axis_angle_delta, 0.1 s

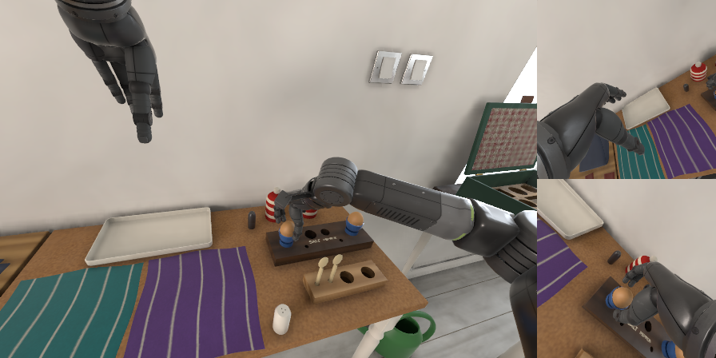R 563 -243 87, 0 0 -100, 99 14 0, 56, tips 15 11 125, 24 82 125, 6 82 126, -10 41 63, -22 40 58. L 536 25 384, 0 0 -100, -100 0 0, 96, tips 15 12 123, 21 -106 124, 4 -106 125, -13 -107 122, -28 -104 102. Base. Head -19 19. Camera 188 -32 479, 80 -31 -51, -32 -94 7

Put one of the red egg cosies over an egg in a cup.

right position: 0.0 0.0 0.0; gripper: 5.7; thumb: 0.0 -0.1 0.0; index: 0.0 0.0 0.0; middle: 0.0 0.0 0.0; ring: 0.0 0.0 0.3; little: 0.1 -0.1 0.1
base: 0.0 0.0 0.0
